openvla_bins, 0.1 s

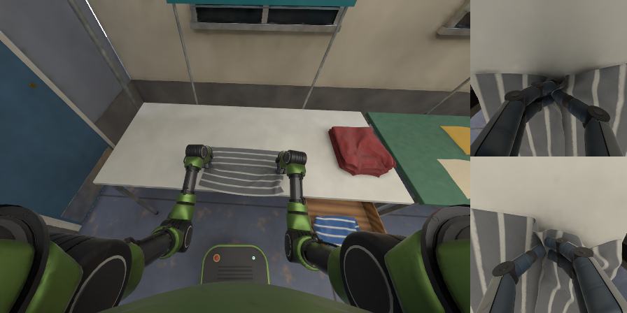R 261 85 924, 0 59 81, 13 80 -58, 0, tips 0 -13 146, 12 2 146, -12 2 147. L -160 56 944, -1 59 81, 31 -77 56, 0, tips 0 14 142, 12 2 144, -12 2 144. Base. Head 0 55. Camera 1612, 0 -57 -82

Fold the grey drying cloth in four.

128 124 119 132 128 128 0 128 128 128 128 128 128 128 128 128 128 124 120 132 130 127 0 128 128 128 128 128 128 128 128 128 128 128 128 128 128
